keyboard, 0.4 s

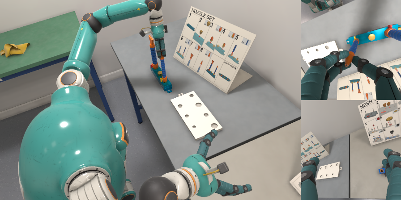R 112 557 299, 69 50 53, 34 42 -84, 126, tips 0 -75 146, 12 74 147, -12 74 147. L -42 678 942, 4 98 -18, -2 18 98, 1, tips 0 10 144, 12 -11 146, -12 -6 145. Base. Camera 885, -10 72 69, 99 14 0

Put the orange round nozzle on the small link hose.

L> f13 s1 x1 thumb 0 1 1 index 0 0 -1
